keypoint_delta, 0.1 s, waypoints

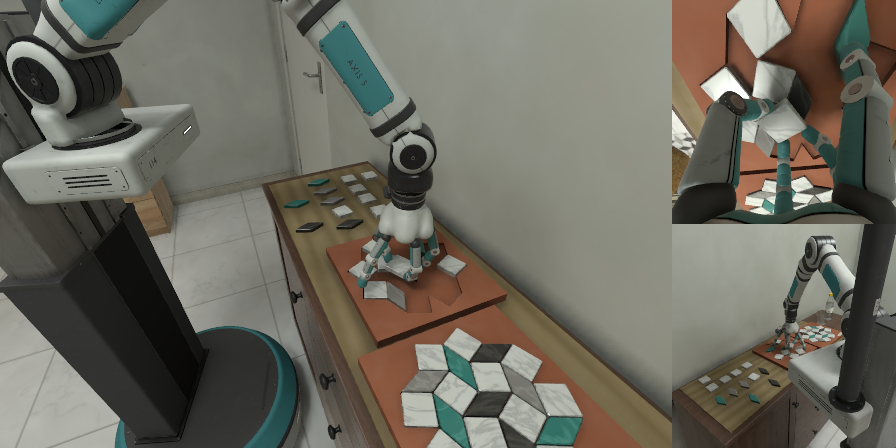R 109 450 495, -1 100 1, 74 1 -67, 47, tips 0 -33 147, 93 -30 143, 19 25 147, -18 25 147, -94 -31 143. Base. Camera 1315, -4 57 82, 100 6 0

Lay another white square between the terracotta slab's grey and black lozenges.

R500507483514501490488499504t500506498i500500500m500495499r500495499l500500500 B500500500
